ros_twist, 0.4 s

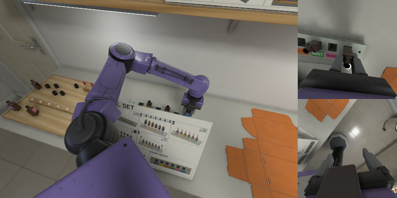R 310 -280 1242, 0 0 -100, 0 -100 0, 94. L 506 250 952, 0 0 -100, 55 -83 0, 29. Base. Head 53 50. Camera 97 62 1537, 39 51 -77, 80 -60 0

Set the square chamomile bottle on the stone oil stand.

right_twist: {linear: {x: 0.000, y: 0.000, z: 0.000}, angular: {x: 0.00, y: 0.00, z: 0.00}}
right_gripper: {position: 0.094}
left_twist: {linear: {x: 0.003, y: 0.003, z: -0.020}, angular: {x: 0.00, y: 0.00, z: 0.00}}
left_gripper: {position: 0.020}
cmd_vel: {linear: {x: 0.000, y: 0.000}, angular: {z: 0.000}}
head: {pan: 0.00, tilt: 0.00}
